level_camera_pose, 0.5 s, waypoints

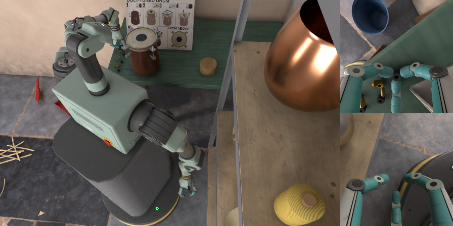R 39 1506 351, 1 91 -42, -94 15 30, 36, tips 0 -26 146, 22 13 147, -22 13 147. L -372 1075 1194, 0 100 0, 22 0 97, 15, tips 0 16 132, 13 -7 132, -13 -8 132. Base. Camera 1839, -4 85 53, 100 4 0
R510876338501591458406515530036t500500500i500500500m500500500 L407769549500600500522500597015t500500500i500500500m500500500 B500500500

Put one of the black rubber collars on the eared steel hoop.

R510877338501591458406515530036t500500501i501500500 L407766549500600500522501597000t500497499i495503498m505503498
